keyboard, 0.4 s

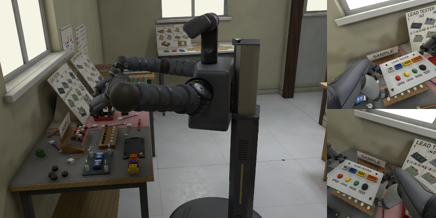R -313 504 1477, 6 91 -41, -99 1 -13, 29, tips 15 16 125, 16 77 125, 6 43 74, -10 40 66, -22 39 60. L -293 503 1303, -4 91 42, 99 -1 11, 30, tips 15 -16 124, 15 -78 125, 7 -43 74, -10 -40 66, -21 -39 59. Base. Camera 659, -1 35 94, 100 4 0

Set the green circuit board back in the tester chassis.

B 0 0 1.1
